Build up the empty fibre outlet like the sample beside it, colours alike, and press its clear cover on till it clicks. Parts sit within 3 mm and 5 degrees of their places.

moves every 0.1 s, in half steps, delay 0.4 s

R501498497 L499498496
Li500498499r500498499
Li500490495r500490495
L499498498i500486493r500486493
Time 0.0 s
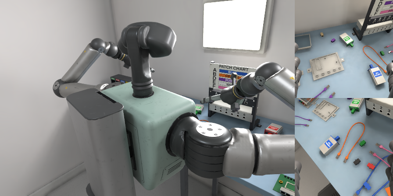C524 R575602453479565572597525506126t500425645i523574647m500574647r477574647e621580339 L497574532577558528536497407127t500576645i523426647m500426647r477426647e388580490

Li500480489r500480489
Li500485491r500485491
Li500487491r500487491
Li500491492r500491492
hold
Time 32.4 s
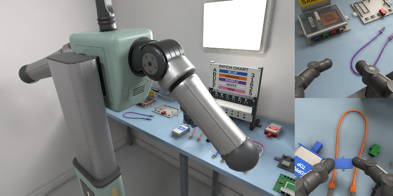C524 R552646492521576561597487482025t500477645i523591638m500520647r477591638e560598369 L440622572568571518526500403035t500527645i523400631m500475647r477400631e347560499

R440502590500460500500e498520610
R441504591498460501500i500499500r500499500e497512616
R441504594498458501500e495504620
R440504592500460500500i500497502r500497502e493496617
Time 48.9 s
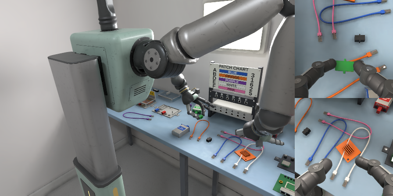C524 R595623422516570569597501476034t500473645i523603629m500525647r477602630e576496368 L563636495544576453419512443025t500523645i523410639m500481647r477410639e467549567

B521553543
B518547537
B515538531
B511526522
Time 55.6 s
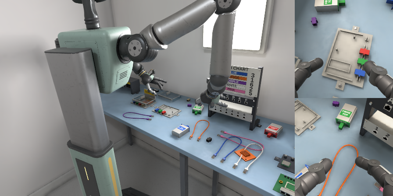C524 R572622496500571571600500500034t500473645i523603629m500525647r477602630e567496434 L511624575562574474452510413065t500542645i523397629m500459647r477397629e396543608

L491496596498456501500e479542495
L491502596499456503500e489562491
L491508596501456504500e497580485
L492514595501456504500e511586480
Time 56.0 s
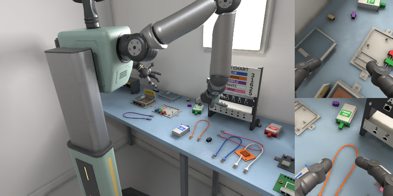C524 R572622495500571571600500500034t500473645i523603629m500525647r477602630e567496434 L510620597567574495482509402068t500544645i523397629m500458647r477397629e389543608

L492520595499456506500e524578479
L491526593497458507500e534566479
L493534592497458507500e542552481
L494544589497458507500e551542482
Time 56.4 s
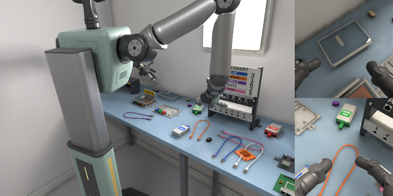C524 R572622496500571571600500499034t500473645i523603629m500525647r477602630e567496434 L509621617564576514512508401069t500544645i523397629m500458647r477397629e387554607

L494554587498460508500e557542478
L496562578498464508500e563546471
L496568561497472507500e559544469
L496568547498478504500e552538469
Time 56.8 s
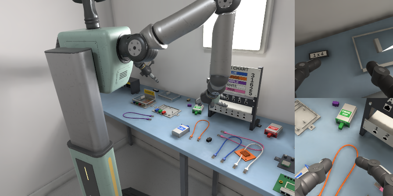C524 R572622496500571571600500499034t500473645i523603629m500525647r477602630e567496434 L508629641551580532546507411069t500544645i523397629m500458647r477397629e396570601

L497556531499486503500e540528473
L497540517501492502500e528520481
L498518508e516512489
L499502503502498499500e507504495
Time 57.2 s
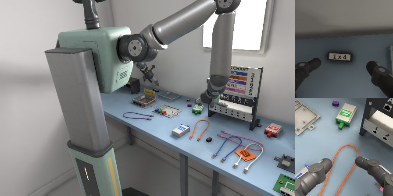C524 R572622496500571571600500499034t500473645i523603629m500525647r477602630e567496434 L507644655539584539564506423069t500544645i523397629m500458647r477397629e408580595

hold
L499498498
hold
hold
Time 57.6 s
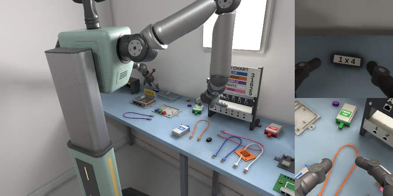C524 R572622496500571571600500500034t500473645i523603629m500525647r477602630e567496434 L507650658536584540567507426069t500544645i523397629m500458647r477397629e411583592

hold
L499498498
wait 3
L504506499500502500500
L509516503500504500500
L508524502e524510486
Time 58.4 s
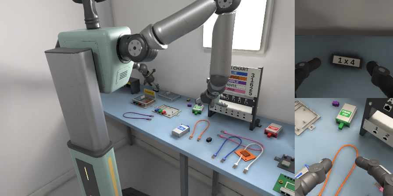C524 R572622496500571571600500500034t500473645i523603629m500525647r477602630e567496434 L507650658536584541567507426069t500544645i523397629m500458647r477397629e411583592

L503528501
L498528497
L496518501
L497510499
hold
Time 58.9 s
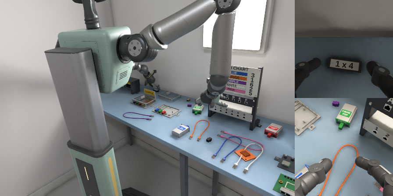C524 R572622496500571571600500499034t500473645i523603629m500525647r477602630e567496434 L510655658537584540566507425069t500544645i523397629m500458647r477397629e415584590

L496504498
Lt500499500m500502500
Lt500495500m500505500
L494504499501500502500
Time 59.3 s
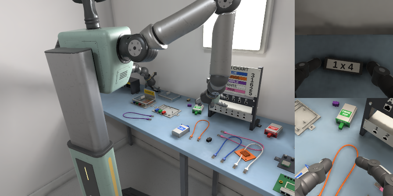C524 R572622495500571571600500500034t500473645i523603629m500525647r477602630e567496434 L510658658538584540566506425069t500544645i523397629m500458647r477397629e416585589

Lm500505500
Lt500495500m500505500
L494504499501500502500m500505500
Lt500495500m500505500
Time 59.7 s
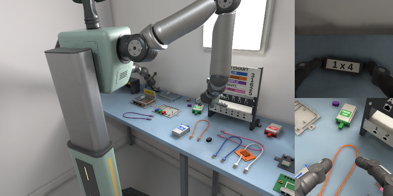C524 R572622496500571571600500500034t500473645i523603629m500525647r477602630e567496434 L510658658538584540566506425065t500543645i523397629m500460647r477397629e416585589

Lt500499500m500501500
Lt500497499i500502502m500505499r500502502
Lt500495499i500504504m500507499r500504504
Li500506505r500506505
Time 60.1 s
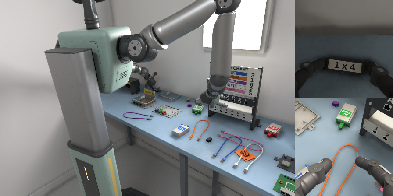C524 R572622495500571571600500499034t500473645i523603629m500525647r477602630e567496434 L510658658538583540565506425058t500541645i523397629m500465647r477397629e416585589

Lt500494500i500506505r500506505
Li500506505r500506505
Li500506505r500506505
Li500506504r500506504
L494500499i500502502r500502502
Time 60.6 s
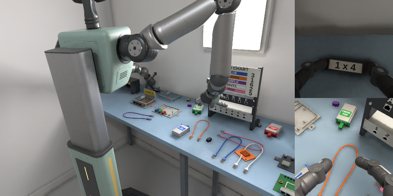C524 R572622496500571571600500500034t500473645i523603629m500525647r477602630e567496434 L510658658538583540565506425057t500541645i523403633m500467646r477403633e416585589

L494478499
L494450499i500502501r500502501
L496418498t500495499i500501500m500507499r500501500
L494400492500498500500t500495499i500501500m500506499r500501500e490494507
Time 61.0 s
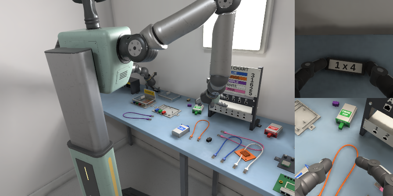C524 R572622496500571571600500500034t500473645i523603629m500525647r477602630e567496434 L510658658538584540565507425056t500540645i523409638m500466647r477409638e416585589

L487394487498496501500t500499500i500487490m500500501r500487490e497508495
L486430490t500497500m500501501e503512491
Lt500496501m500503501
L499496498i500497497r500497497
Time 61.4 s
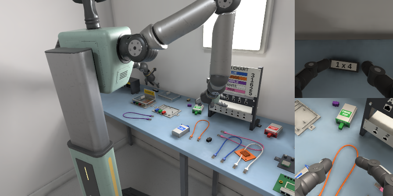C524 R572622496500571571600500500034t500473645i523603629m500525647r477602630e567496434 L509645658537583541566507425045t500535645i523410639m500473646r477410639e413584591

Lt500496500m500505500
Lt500495500m500505500
Lt500495500m500505500
Lt500495500m500505500
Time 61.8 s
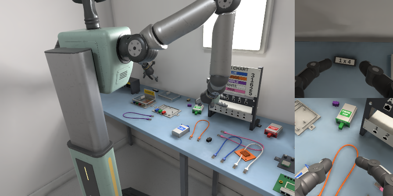C524 R572622496500571571600500500034t500473645i523603629m500525647r477602630e567496434 L507633657536584541567507426038t500531645i523398629m500476647r477398629e412586590

Lt500495500m500505500
L497498499t500495500m500505500
Lt500495500m500505500
Lt500495500m500505500
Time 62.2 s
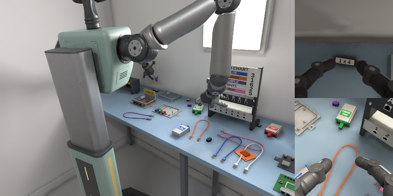C524 R572622496500571571600500500034t500473645i523603629m500525647r477602630e567496434 L507633657536584541567507426027t500526645i523398629m500482647r477398629e412586590

Lt500495500m500505500
Lt500495500m500505500
Lt500495500m500505500
Lt500495500m500505500
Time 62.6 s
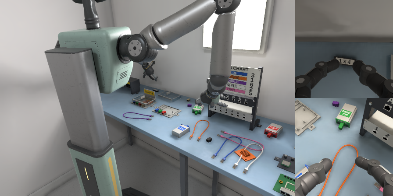C524 R572622496500571571600500500034t500473645i523603629m500525647r477602630e567496434 L507633657536584541567507426018t500522645i523398629m500487647r477398629e412586590

Lt500495500m500504500
Lt500495500m500503500
L497502499t500499500m500494500
L499518503496504501500t500504500m500490500
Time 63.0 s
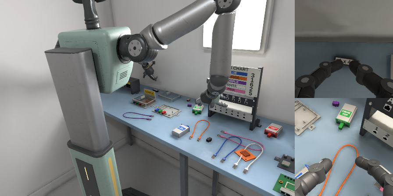C524 R572622496500571571600500500034t500473645i523603629m500525647r477602630e567496434 L507633657536584541567507426006t500516645i523398629m500493647r477398629e412586590

L503536508489510502500t500508500m500487500
L502554511491510504500t500511500m500487500
L501562509491508504500t500512500m500487500
L499554503t500513500m500487500
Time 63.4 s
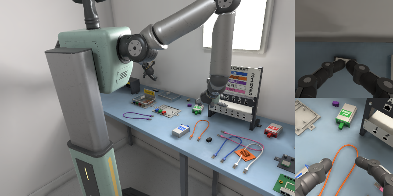C524 R572622496500571571600500500034t500473645i523603629m500525647r477602630e567496434 L508635657536585539566506425005t500513645i523398629m500491647r477398629e413585590

L498536501498502501500t500513500m500488500
L496520498t500513500m500488500
Lt500513500m500488500
Lt500512500m500489500
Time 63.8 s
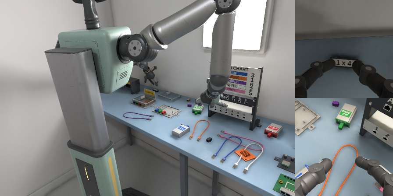C524 R572622496500571571600500499034t500473645i523603629m500525647r477602630e567496434 L509647659536588531561503421032t500525645i523398629m500476647r477398629e419582590

hold
hold
hold
L496510498
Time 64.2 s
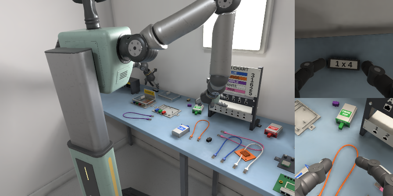C524 R572622496500571571600500500034t500473645i523603629m500525647r477602630e567496434 L509650658536588530561503420060t500539645i523398629m500462647r477398629e420582590

L496522498
L498528497500502500500
L499526498
L499522498
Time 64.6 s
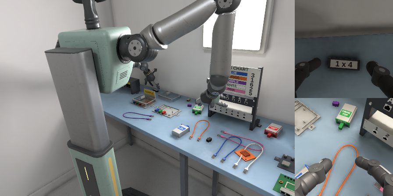C524 R572622496500571571600500500034t500473645i523603629m500525647r477602630e567496434 L509651659536588530561503421068t500544645i523398629m500458647r477398629e420582589

L496516498
L494508499
hold
L496504498
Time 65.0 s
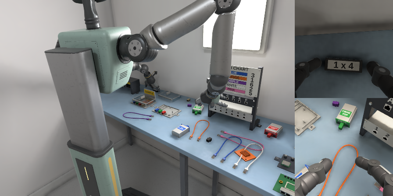C524 R572622496500571571600500500034t500473645i523603629m500525647r477602630e567496434 L509657658536588530560503420069t500544645i523398629m500458647r477398629e422583588

Lt500498500m500502500
Lt500495500m500505500
hold
Lt500495500m500505500
Lt500495500m500505500
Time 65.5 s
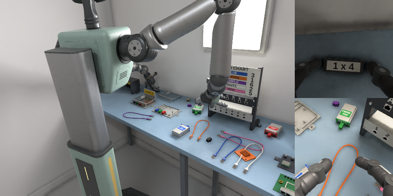C524 R572622496500571571600500500034t500473645i523603629m500525647r477602630e567496434 L509658658537588530560502420069t500544645i523398629m500458647r477398629e423583588

Lt500495500m500505500
Lt500495500m500505500
Lt500499500m500501500
Lt500496500i500502502m500505499r500502502
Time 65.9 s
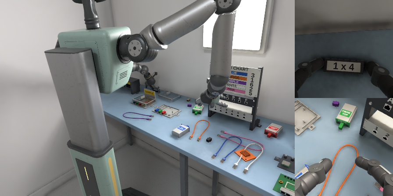C524 R572622495500571571600500499034t500473645i523603629m500525647r477602630e567496434 L510658658537588530560502420062t500542645i523398629m500463647r477398629e423583588

Lt500495500i500505504m500507499r500505504
Li500506505r500506505
Lt500494500i500506505r500506505
Li500506505r500506505
Li500507505r500507505
Li500506504r500506504
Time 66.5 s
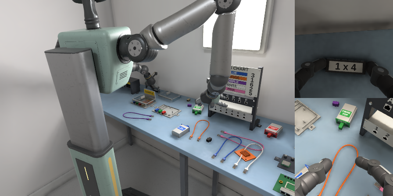C524 R572622496500571571600500500034t500473645i523603629m500525647r477602630e567496434 L510658658537588530560502420057t500541645i523400631m500467647r477400631e423583588

L494500499
L496480498i500504503r500504503
L500454493502498499500e483500507
L504426481504496495500e470508506
